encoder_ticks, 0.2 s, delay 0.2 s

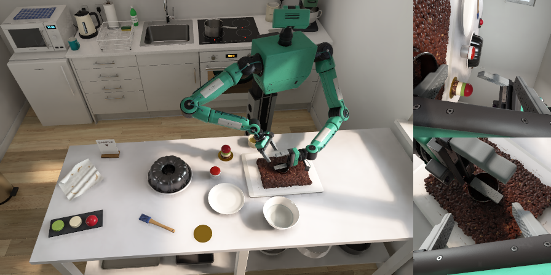R joints 47 69 -75 131 45 -45 28, 469 -216 116, 45 43 -78, 68 -74 -1, 92. L joints 39 11 -67 79 125 -35 1, 522 -210 109, -5 -100 -7, -2 -7 100, 104. Torso joints 796. Base. Camera 1437 -870 1443, -66 18 -73, 29 96 -2
2582,2836,1190,3540,2560,1538,2369,92,2491,2168,1290,2942,3473,1655,2064,104,796,0,0,2048

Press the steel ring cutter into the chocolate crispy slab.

2584,2836,1191,3538,2565,1538,2366,92,2482,2155,1304,2902,3492,1591,2026,108,795,0,0,2048
